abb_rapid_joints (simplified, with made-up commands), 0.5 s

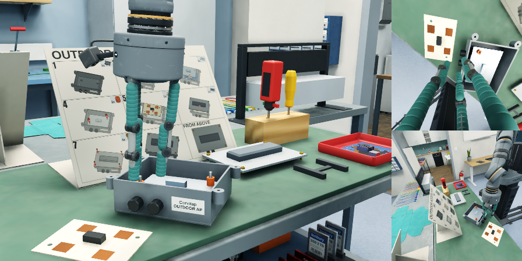R joints -58 17 35 99 -13 49 122, 448 399 113, 5 5 -100, 100 -6 5, 36. Torso joints 801. Camera -75 696 314, 77 -59 -24, -60 -80 1
MoveAbsJ [-58.4,17.4,34.7,99.4,-12.7,48.8,121.6], v10, fine, tool0;
g_MoveTo 36.3;
Set_torso [800.8];

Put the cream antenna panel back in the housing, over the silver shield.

MoveAbsJ [-64.5,17.9,42.2,88.2,-14.9,50.7,146.6], v150, fine, tool0;
